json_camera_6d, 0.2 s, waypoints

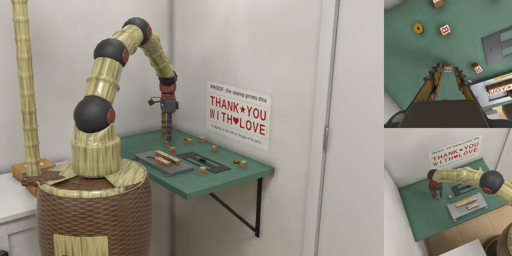R -113 36 2283, -1 96 28, 32 27 -91, 34. Camera 723, 1 -96 -28
{"arm": {"position": [-0.113, 0.036, 2.283], "rotation": [0.949, -0.076, 0.307, 0.316, 0.268, -0.910], "gripper": 0.034}}

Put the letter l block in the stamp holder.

{"arm": {"position": [-0.114, 0.046, 2.286], "rotation": [0.945, -0.080, 0.318, 0.327, 0.267, -0.906], "gripper": 0.034}}
